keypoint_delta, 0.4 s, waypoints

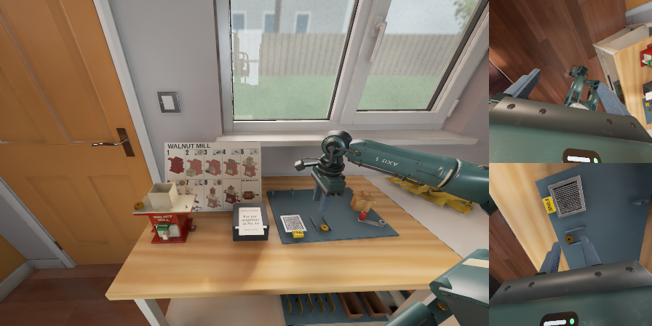R 248 371 409, 1 100 1, -3 -1 100, 39. L -523 74 -38, 0 100 0, 63 0 78, 110. Base. Head -21 29. Camera 501, 0 48 88, 100 0 0

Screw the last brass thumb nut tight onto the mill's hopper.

R534559492501501499500501499 L500500500
